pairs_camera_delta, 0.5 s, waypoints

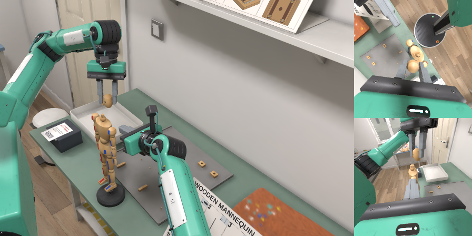R -158 34 968, -66 -23 72, 74 -37 56, 0. L -219 -58 1036, -5 92 38, -100 -6 1, 32. Base. Camera 1795, 5 -80 -60

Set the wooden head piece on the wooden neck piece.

L: position x=-13 y=+17 z=-12 rotation rx=-0.1 ry=-0.4 rz=-0.3 grip=-31 | base forward=+0 left=+0 turn_left=+0.0
